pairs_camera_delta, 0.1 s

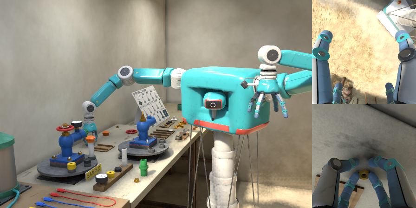R -385 230 1988, 0 98 18, 70 -13 70, 26, tips 0 -20 123, 19 0 123, 0 20 123, -20 0 123. L 416 31 1274, 2 98 19, -69 -12 71, 126, tips 0 73 123, 73 0 123, 0 -73 123, -73 0 123. Base. Camera 605, -2 -98 -19

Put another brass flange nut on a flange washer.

R: position x=-1 y=-8 z=-2 rotation rx=+0.0 ry=+0.0 rz=+0.1 grip=-1 thumb thumb_x=+0 thumb_y=+0 thumb_z=+0 index index_x=+0 index_y=+0 index_z=+0 middle middle_x=+0 middle_y=-1 middle_z=+0 ring ring_x=+1 ring_y=+0 ring_z=+0 | L: position x=+0 y=+0 z=+0 | base forward=+0 left=+0 turn_left=+0.0
